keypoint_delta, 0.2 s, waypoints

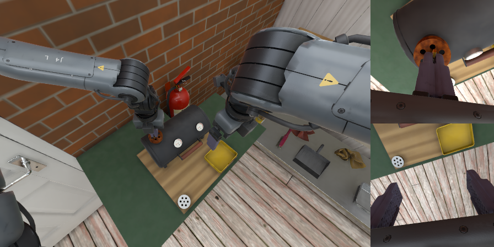R 115 393 202, -3 100 2, 81 1 59, 94. L -121 535 283, 0 100 0, 100 0 1, 3. Base. Camera 797, 0 85 52, 100 0 0

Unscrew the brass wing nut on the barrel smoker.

R500500500 L500502500489499514512499487 B499500500
